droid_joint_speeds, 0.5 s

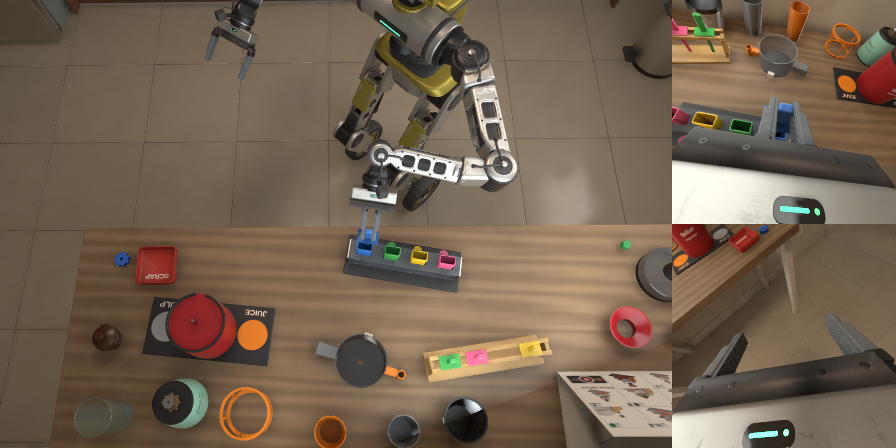R joints 100 93 -104 131 56 -42 -140, 453 -326 991, 77 16 -62, 21 -98 0, 110. L joints 78 58 -75 114 32 -96 -96, 538 340 1023, 65 48 -59, 59 -81 -1, 17. Torso joints 386. Base. Camera 879 595 2288, -23 -25 -94, -71 70 -1

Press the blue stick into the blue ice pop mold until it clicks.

[0.02, 0.00, 0.02, 0.00, 0.04, -0.02, -0.03, 0.00, 0.05, -0.02, -0.03, 0.01, 0.02, -0.02, 0.02, 0.93, -0.010, 0.000, 0.000, 0.000]
